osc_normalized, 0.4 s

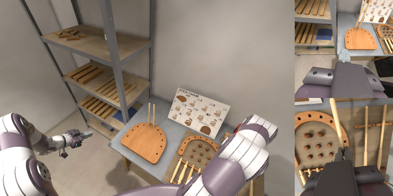R 262 -583 905, 11 -23 -97, -64 -76 10, 10. L 511 223 1074, 50 -65 -57, -81 -59 -3, 0. Base. Camera 23 -18 1770, 71 -16 -69, -22 -98 0

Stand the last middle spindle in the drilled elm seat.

[0.318, 0.217, 0.233, -0.227, -0.176, 0.139, 1.00, 0.000, 0.000, 0.000, 0.000, 0.000, 0.000, 0.99, 0.000, 0.000, 0.000]
